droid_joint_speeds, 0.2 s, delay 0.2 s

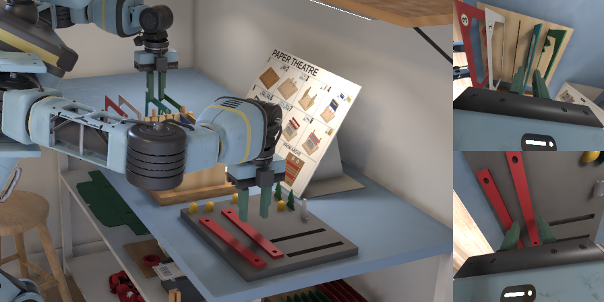R joints 114 60 -87 97 87 -88 -58, 523 -361 850, -1 0 -100, 100 10 -1, 38. L joints 128 53 -95 104 96 -91 -36, 512 283 918, -1 0 -100, 100 6 -1, 19. Torso joints 362. Base. Camera -74 -1633 1535, 36 86 -36, 93 -37 3

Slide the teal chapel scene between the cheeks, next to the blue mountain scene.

[0.00, 0.00, 0.00, 0.00, 0.00, 0.00, 0.00, 0.65, -0.04, 0.01, -0.01, 0.01, -0.04, 0.04, 0.00, 0.83, 0.000, 0.000, 0.000, 0.00]
